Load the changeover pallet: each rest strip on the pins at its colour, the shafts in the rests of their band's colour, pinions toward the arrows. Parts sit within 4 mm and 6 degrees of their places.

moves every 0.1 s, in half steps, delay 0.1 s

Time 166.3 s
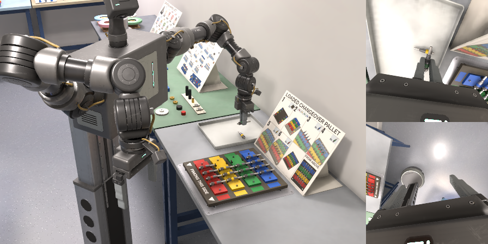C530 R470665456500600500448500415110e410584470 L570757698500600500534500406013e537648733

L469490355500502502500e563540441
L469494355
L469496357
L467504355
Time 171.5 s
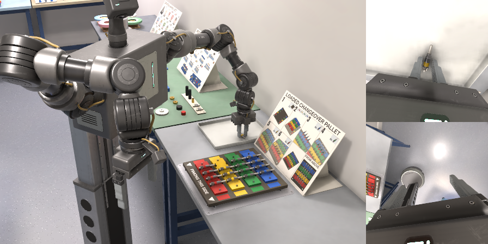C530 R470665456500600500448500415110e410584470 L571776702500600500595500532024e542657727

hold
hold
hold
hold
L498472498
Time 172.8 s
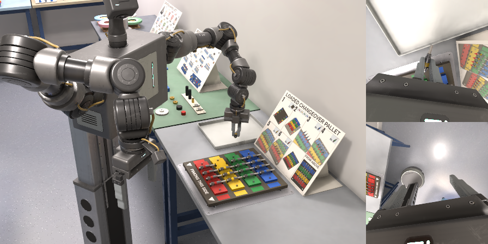C530 R470665455500600500448500415110e410584470 L558758673500600500595500470013e546654725

L441486371500582500500
L440492367500582500500e580548371
L442502368500580500500e583532346
L446516378500574502500e572524337
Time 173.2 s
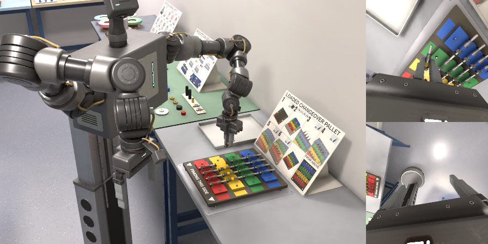C530 R470665456500600500448500415110e410584470 L547755648500600500566500425013e560664706

L452530395500564502500e552518346
L469540433500542500500e527520396
L486540472
L496530497498504500500
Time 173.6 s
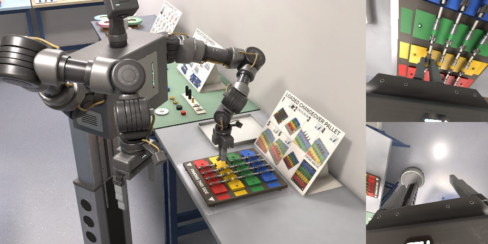C530 R470665455500600500448500415110e410584470 L539761630500600501533501406013e571668677

hold
L500504502
L500500500500500500500
L500500498
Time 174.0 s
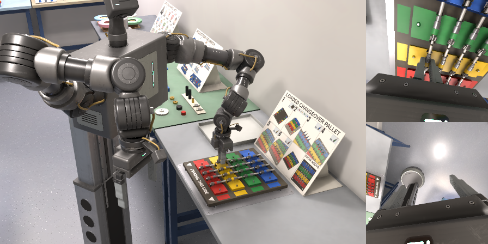C530 R470664456500600500448500415110e410584470 L539764630500600499533499406013e570670677

hold
hold
L498500500
L496504499
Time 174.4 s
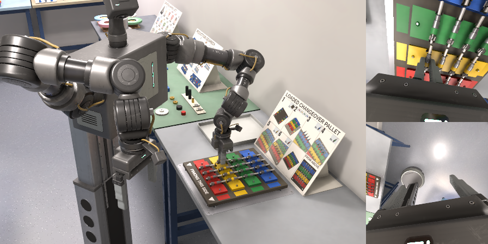C530 R470665455500600500448500415110e410584470 L539764630500600500533500406013e570670677

L496510499
L498514498
L498510500
L500506500500500500511
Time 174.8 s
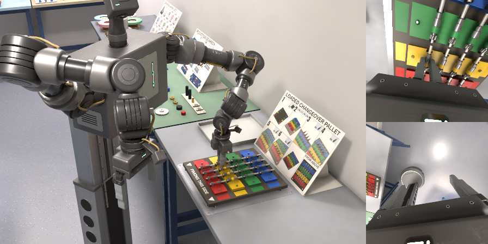C530 R470665455500600500448500415110e410584470 L538766630500600500533500406013e570672676

hold
hold
hold
L500494500
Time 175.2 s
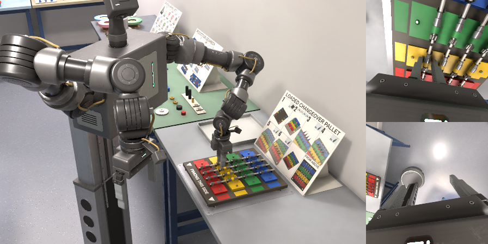C530 R470665456500600500448500415110e410584470 L539767630500600500533500406024e570672676

L500470502
L504444514
L519428552
L535430596500500500540
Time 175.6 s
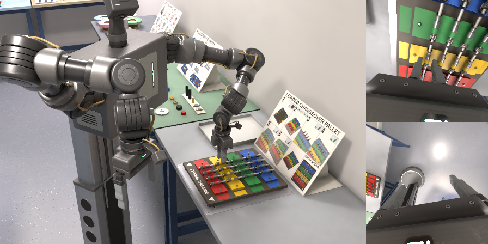C530 R470665455500600500448500415110e410584470 L539760631500600500533500406024e570669677

L545438627500500500540
L546448637500500500540
L544460633500500500540
L542468624502500500540
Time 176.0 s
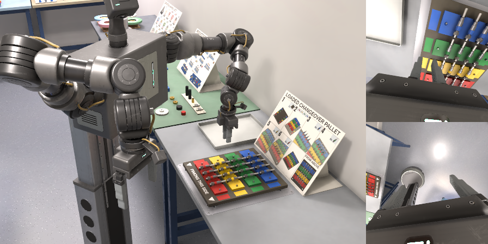C530 R470665456500600500448500415110e410584470 L547748655500600499533499406024e562656705

L532482593502500500540
L522494562502500500540
L512500529500500500529
hold
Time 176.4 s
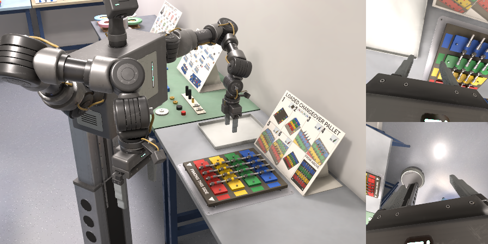C530 R470665456500600500448500415110e410584470 L553745671500600500533500406072e547650725

L502500502
hold
hold
hold
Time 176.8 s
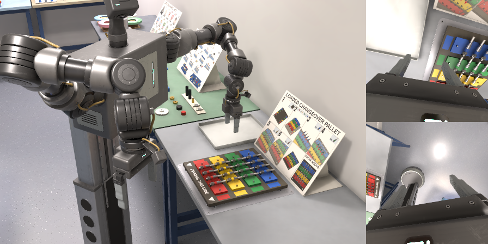C530 R470665456500600500448500415110e410584470 L553745672500600500533500406079e545649726

hold
hold
hold
hold
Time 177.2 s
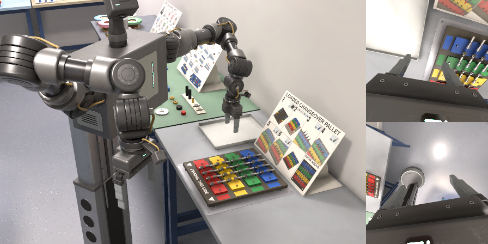C530 R470665455500600500448500415110e410584470 L553745672500600500533500406079e545649726

hold
hold
hold
hold
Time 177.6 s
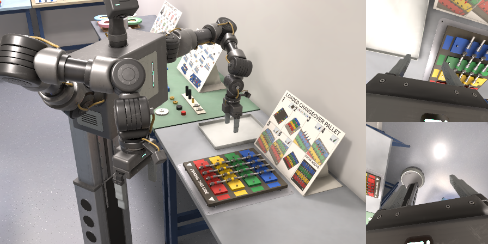C530 R470665456500600500448500415110e410584470 L553745672500600500533500406079e545649726

done
